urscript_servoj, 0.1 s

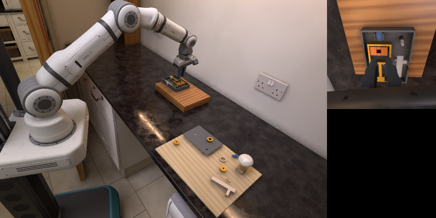R joints -24 51 66 12 58 84, 689 324 123, 3 20 -98, -91 -41 -11, 14. Torso joints 578. Base. Camera 306 -626 631, 24 76 -60, 97 -25 7
servoj([-0.4208, 0.8864, 1.1433, 0.2051, 1.0117, 1.4591])
rq_move(223)
set_torso([0.578])
set_base([0.000, 0.000, 0.0000])

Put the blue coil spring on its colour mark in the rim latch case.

servoj([-0.3741, 0.7937, 1.3146, 0.1216, 0.8322, 1.3547])
rq_move(185)
